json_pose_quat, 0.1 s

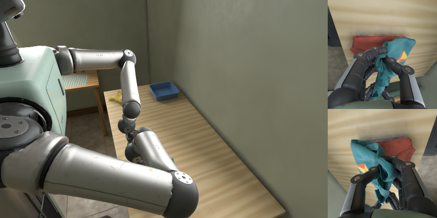R 398 -65 141, 26 7 -96, -96 2 -26, 3, tips 0 -5 142, 23 7 145, 0 15 148, -23 4 144. L 398 69 141, 26 -7 -96, 96 2 26, 4, tips 0 7 143, 23 2 143, 0 -14 148, -23 -7 146. Base. Camera 268 -572 897, 28 77 -57, 94 -34 0
{"right": {"position": [0.398, -0.065, 0.141], "rotation": [0.119, -0.696, 0.705, -0.069], "gripper": 0.003, "thumb": [0.000, -0.005, 0.142], "index": [0.023, 0.007, 0.145], "middle": [0.000, 0.015, 0.148], "ring": [-0.023, 0.004, 0.144]}, "left": {"position": [0.398, 0.069, 0.141], "rotation": [0.120, 0.696, 0.704, 0.067], "gripper": 0.004, "thumb": [0.000, 0.007, 0.143], "index": [0.023, 0.002, 0.143], "middle": [0.000, -0.014, 0.148], "ring": [-0.023, -0.007, 0.146]}, "base": [0.000, 0.000, 0.000]}

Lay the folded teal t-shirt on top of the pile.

{"right": {"position": [0.393, -0.063, 0.139], "rotation": [0.129, -0.695, 0.703, -0.081], "gripper": 0.000, "thumb": [0.000, 0.005, 0.137], "index": [0.023, 0.002, 0.143], "middle": [0.000, 0.002, 0.143], "ring": [-0.023, 0.001, 0.143]}, "left": {"position": [0.392, 0.071, 0.141], "rotation": [0.132, 0.695, 0.703, 0.077], "gripper": 0.000, "thumb": [0.000, -0.004, 0.137], "middle": [0.000, 0.000, 0.143], "ring": [-0.023, -0.002, 0.143]}}
